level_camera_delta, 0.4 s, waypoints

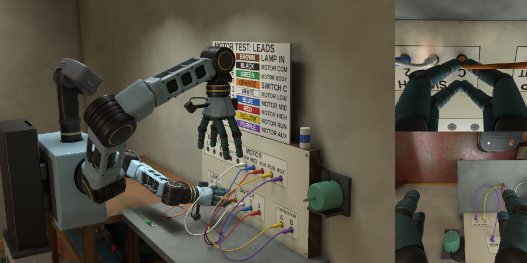R 46 307 1262, 0 100 0, -47 0 88, 112, tips 19 -66 131, 19 66 131, -19 66 131, -19 -66 131. L 89 607 1757, 87 22 45, -46 0 89, 1, tips 19 10 130, 19 -8 129, -19 -5 131, -19 5 130. Base. Camera 691, -1 20 98, 100 3 0

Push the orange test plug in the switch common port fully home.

R505501502500500500500i500500500m500500500r500500500 L500501501501500499520t500510502i500488502m500487501r500514501 B500500500
